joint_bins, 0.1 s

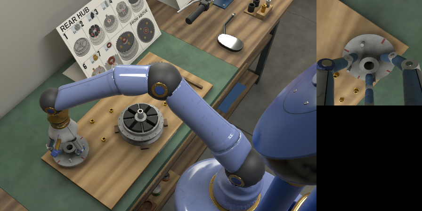R joints -6 46 29 76 -23 64 34, 567 225 58, 0 0 -100, 100 7 0, 54, tips 0 -35 146, 30 18 147, -30 17 146. Torso joints 467. Camera -63 538 1157, 37 -46 -80, -77 -63 0

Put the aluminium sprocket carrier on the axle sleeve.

128 128 128 128 128 128 128 97 128 128 128 128 128 128 128 128 128 128
